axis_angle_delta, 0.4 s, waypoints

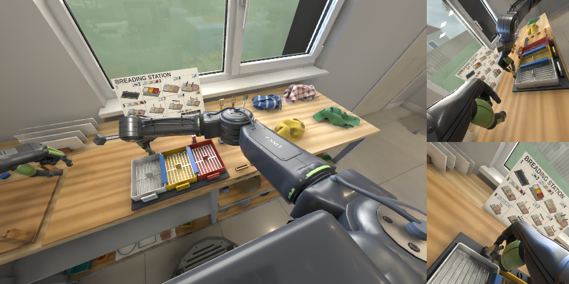R 558 100 896, 0 -1 -100, 100 0 0, 5, tips 16 31 124, 16 58 126, 7 45 63, -10 43 56, -22 42 51. L 482 337 980, 14 -20 -97, -56 79 -25, 9, tips 15 -30 125, 16 -64 125, 6 -43 74, -10 -40 66, -21 -39 60. Base. Camera 96 -24 1371, 62 -23 -75, -35 -94 0

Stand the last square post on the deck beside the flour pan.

right position: -0.1 0.0 0.1; rotation: -0.29 0.95 0.15 0.1; gripper: 2.5; thumb: 0.0 -1.3 0.0; index: -0.1 1.7 -0.1; middle: 0.0 -0.1 0.5; ring: 0.0 -0.1 0.4; little: 0.1 -0.3 0.3
left position: 0.0 0.0 0.0; rotation: 0.94 -0.31 0.16 0.1; gripper: 0.9; index: 0.0 0.0 0.0; middle: 0.0 0.0 -0.1; ring: 0.0 0.0 0.0; little: 0.0 0.0 0.0
base: 0.0 0.0 0.0
